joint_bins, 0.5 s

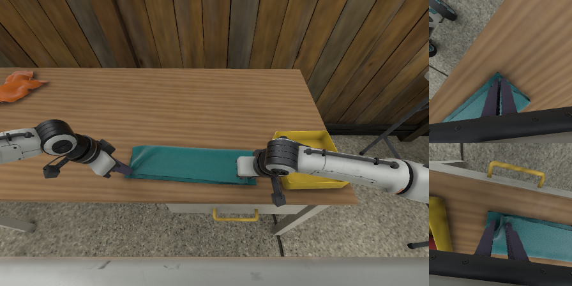R joints 51 39 -83 116 40 -76 76, 414 -109 785, 29 11 -95, -5 99 10, 24. L joints 72 67 -103 108 71 -50 6, 432 301 784, 19 -16 -97, 65 76 1, 5. Torso joints 393. Base. Head 0 55. Camera 142 0 1352, 58 0 -81, 0 -100 0

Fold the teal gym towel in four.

127 139 130 132 131 133 123 60 128 129 128 129 128 128 129 89 128 128 128 128 128 128
